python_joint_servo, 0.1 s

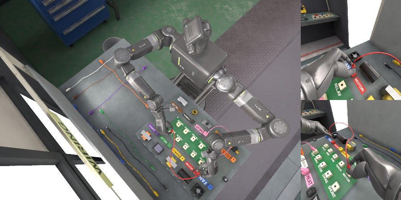R joints 108 11 -101 101 72 -35 85, 433 189 100, -32 49 -81, 86 51 -4, 1, tips 15 35 124, 16 57 126, 7 45 63, -10 43 56, -22 42 51. L joints 76 91 -71 126 38 -75 132, 483 462 93, 57 -15 -81, -26 -97 -1, 2, tips 16 -35 125, 16 -59 126, 6 -45 63, -10 -43 56, -22 -41 51. Torso joints 191. Base. Camera 639 244 1169, -22 -25 -94, -72 69 -1
right.servo_j([1.884, 0.197, -1.771, 1.763, 1.265, -0.610, 1.487])
right.gripper.move(0.001)
right.move_thumb(0.015, 0.035, 0.124)
right.move_index(0.016, 0.057, 0.126)
right.move_middle(0.007, 0.045, 0.063)
right.move_ring(-0.010, 0.043, 0.056)
right.move_little(-0.022, 0.042, 0.051)
left.servo_j([1.321, 1.583, -1.243, 2.203, 0.663, -1.301, 2.297])
left.gripper.move(0.002)
left.move_thumb(0.016, -0.035, 0.125)
left.move_index(0.016, -0.059, 0.126)
left.move_middle(0.006, -0.045, 0.063)
left.move_ring(-0.010, -0.043, 0.056)
left.move_little(-0.022, -0.041, 0.051)
torso.move(0.191)
base.move(0.000, 0.000, 0.000)

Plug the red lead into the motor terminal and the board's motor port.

right.servo_j([1.841, 0.195, -1.785, 1.765, 1.192, -0.603, 1.524])
right.gripper.move(0.000)
right.move_thumb(0.018, 0.051, 0.119)
right.move_index(0.019, 0.040, 0.119)
right.move_ring(-0.011, 0.042, 0.056)
right.move_little(-0.021, 0.041, 0.051)
left.servo_j([1.278, 1.575, -1.274, 2.200, 0.599, -1.271, 2.357])
left.gripper.move(0.000)
left.move_thumb(0.017, -0.044, 0.122)
left.move_index(0.017, -0.050, 0.123)
left.move_little(-0.021, -0.041, 0.052)
